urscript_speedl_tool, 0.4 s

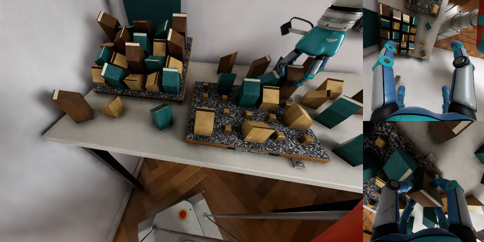R 333 198 336, -2 100 1, 99 2 -16, 41, tips 0 -28 122, 28 0 122, 0 27 123, -27 0 122. L -157 -236 260, 0 100 0, 76 0 -65, 126, tips 0 73 123, 73 0 123, 0 -73 123, -73 0 123. Base. Head -23 50. Camera 279, 0 77 64, 100 0 0

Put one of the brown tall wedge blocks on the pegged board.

speedl(in_tool([0.016, 0.013, -0.122, 0.01, 0.00, 0.08]), a=5) # right
rq_move(159) # right
set_thumb([0.000, -0.006, 0.000]) # right
set_index([0.007, 0.000, 0.001]) # right
set_middle([0.000, 0.010, 0.001]) # right
set_ring([-0.007, 0.000, 0.001]) # right
speedl(in_tool([0.000, 0.000, 0.000, 0.00, 0.00, 0.00]), a=5) # left
rq_move(0) # left
set_thumb([0.000, 0.000, 0.000]) # left
set_index([0.000, 0.000, 0.000]) # left
set_middle([0.000, 0.000, 0.000]) # left
set_ring([0.000, 0.000, 0.000]) # left
set_base([0.000, 0.000, 0.000])
set_head([0.00, 0.00])
